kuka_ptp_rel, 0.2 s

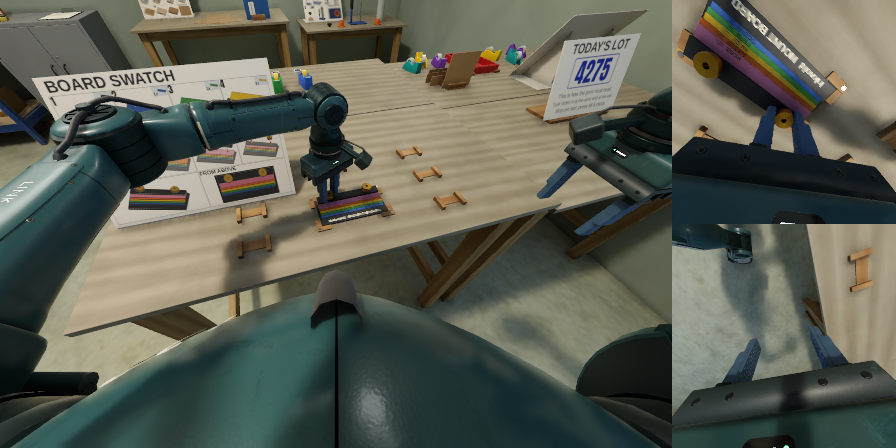R joints 136 82 -123 119 -78 99 116, 350 -371 151, 0 0 -100, 98 19 0, 70. L joints 87 13 -91 77 88 -88 -73, 505 19 33, 0 0 -100, -68 73 0, 23. Torso joints 377. Base. Head 0 52. Camera 105 0 419, 62 0 -78, 0 -100 0

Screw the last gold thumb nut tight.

L: PTP_REL {A1 -0.15, A2 0.06, A3 0.21, A4 0.09, A5 -0.20, A6 -0.10, A7 -8.61}
L: GRIP(13.5)
